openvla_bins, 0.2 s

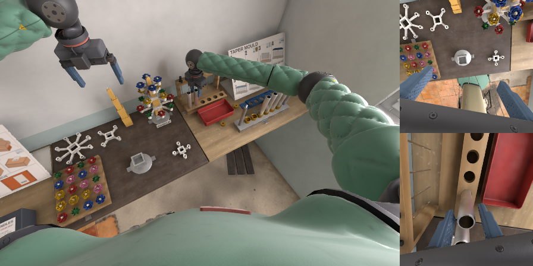R -22 -227 960, 0 52 86, 77 54 -33, 40. L -310 -163 538, 0 52 85, 99 -10 6, 110. Base. Camera 840, 0 -52 -85

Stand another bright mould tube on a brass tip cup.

128 128 128 128 128 128 0 128 128 128 128 128 128 255 128 128 128
